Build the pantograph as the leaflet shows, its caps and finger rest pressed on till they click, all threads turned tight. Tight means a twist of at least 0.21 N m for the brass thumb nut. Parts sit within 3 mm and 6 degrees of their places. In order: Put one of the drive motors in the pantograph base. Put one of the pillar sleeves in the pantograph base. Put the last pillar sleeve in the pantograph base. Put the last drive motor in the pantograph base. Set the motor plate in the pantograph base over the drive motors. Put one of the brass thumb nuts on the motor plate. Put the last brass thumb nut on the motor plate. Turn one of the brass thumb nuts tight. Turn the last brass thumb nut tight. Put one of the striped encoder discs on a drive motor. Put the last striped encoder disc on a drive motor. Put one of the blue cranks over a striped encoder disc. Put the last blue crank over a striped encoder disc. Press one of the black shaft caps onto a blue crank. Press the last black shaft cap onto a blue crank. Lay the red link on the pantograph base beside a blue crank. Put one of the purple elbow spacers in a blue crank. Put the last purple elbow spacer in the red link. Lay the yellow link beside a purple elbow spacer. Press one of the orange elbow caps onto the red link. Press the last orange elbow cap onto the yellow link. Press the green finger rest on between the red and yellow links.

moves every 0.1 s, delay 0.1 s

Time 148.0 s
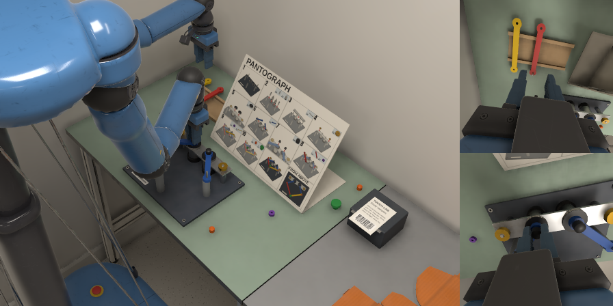C546 R475821575500600500566500425017e453762498 L481801644500600500567500426034e421739591

hold
hold
R500499499
R500500499500500499513
hold
hold
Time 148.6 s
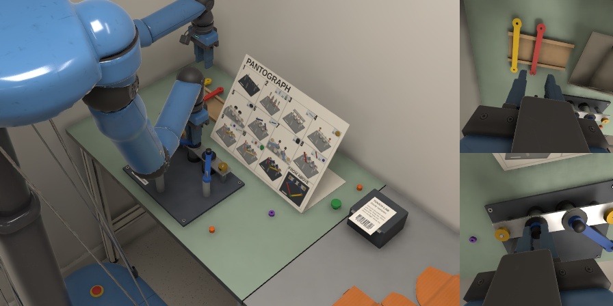C546 R475821575500600500566500425021e453762497 L481801644500600500567500426034e421739591

hold
R500499500
R500493500
R501486498
R511481489
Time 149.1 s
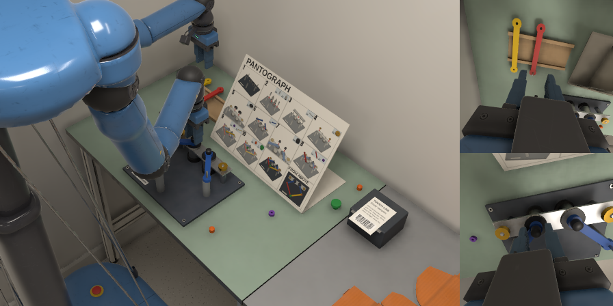C546 R475818574500600500566500425030e453762497 L481801644500600500567500426034e421739591

R523479478500500500506
R533484469
R538490464
R539493462
R539493463
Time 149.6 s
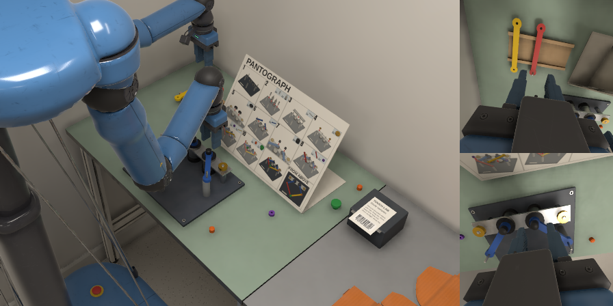C546 R493810557500600501566500425036e455764488 L481801643500600500567500426034e421739591

R539494464
R540494463
R540493463
R540493463
R540494463
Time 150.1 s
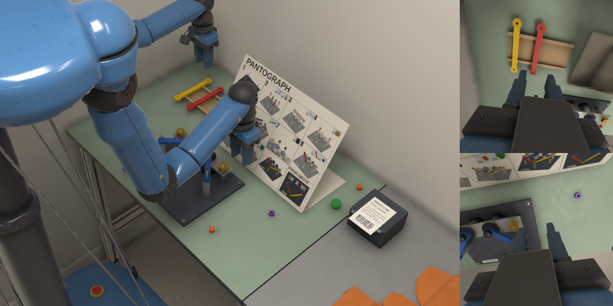C546 R514806537500600501566501425036e459765481 L481801644501600500567500426034e421739591

R538494464
R534494469
R528495474
R519497482
R512498489
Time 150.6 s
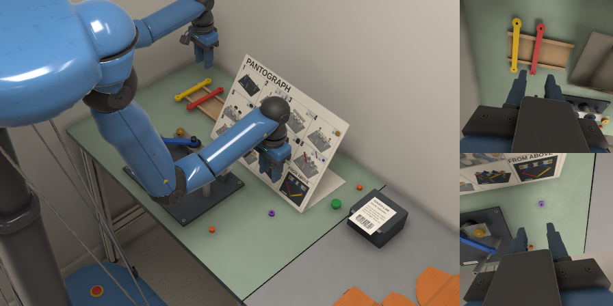C546 R532803521500600501567500425036e465764480 L481801644500600500567500426034e421739591

R506498495
hold
hold
hold
R499502500 L500501500
